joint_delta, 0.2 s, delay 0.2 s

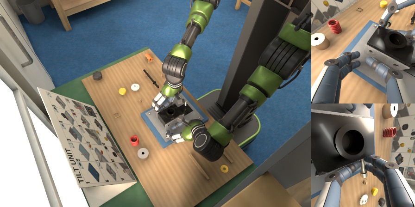R joints -31 11 68 2 -82 31, 532 10 66, 60 1 -80, 80 0 60, 5, tips 0 -12 145, 12 10 146, -12 10 146. L joints 10 20 42 46 -98 -9, 539 128 61, 34 -62 -70, -88 -47 -2, 12, tips 0 16 145, 12 -15 147, -12 -12 146. Torso joints 807. Base. Camera 793 457 886, -27 -49 -83, -85 53 -4

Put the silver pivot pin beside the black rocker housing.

R500502498500500505505t500496500i500503500m500503500 L499511467498511494507t500500500i500500500m500486505 T499 B500500500
